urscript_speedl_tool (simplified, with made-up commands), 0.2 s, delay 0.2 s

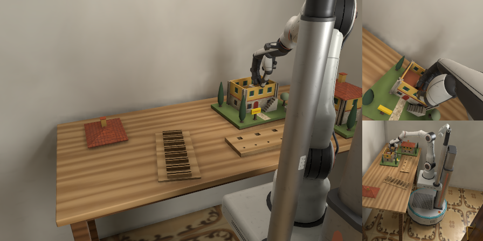R 337 463 1246, -4 100 7, -38 -8 92, 10, tips 21 51 176, 33 82 179, 9 82 178, -14 57 93, -30 56 84. Base. Camera 621, -1 46 89, 100 3 0

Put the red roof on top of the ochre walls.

speedl(in_tool([0.000, 0.000, 0.000, 0.00, 0.00, 0.00]), a=5)
rq_move(211)
set_thumb([0.000, -0.080, 0.015])
set_index([0.000, 0.100, 0.020])
set_middle([-0.010, -0.045, -0.040])
set_ring([0.000, 0.000, 0.000])
set_little([0.000, 0.000, 0.000])
set_base([0.000, 0.000, 0.00])
